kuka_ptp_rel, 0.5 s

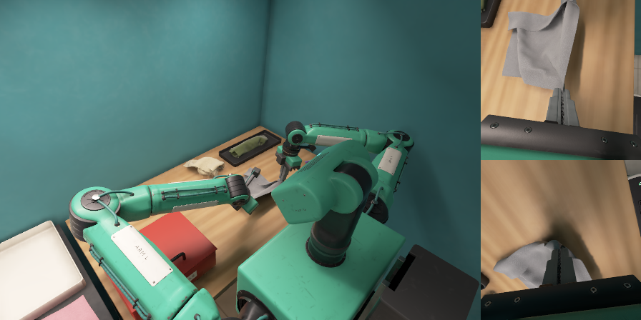R joints 106 82 -99 127 97 -88 154, 432 -378 91, 5 9 -99, -95 32 -2, 2. L joints 105 10 -100 119 71 -51 25, 418 -161 94, 21 -54 -82, -97 0 -25, 2. Torso joints 544. Base. Camera -63 374 841, 56 -56 -61, -69 -72 3

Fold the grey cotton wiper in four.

R: PTP_REL {A1 -3.76, A2 3.66, A3 -1.92, A4 7.28, A5 -4.15, A6 1.45, A7 -1.88}
R: GRIP(3.6)
L: PTP_REL {A1 -3.58, A2 -3.50, A3 -3.47, A4 7.81, A5 -16.47, A6 -5.83, A7 14.30}
L: GRIP(2.5)
SET_torso({t1 -0.9})
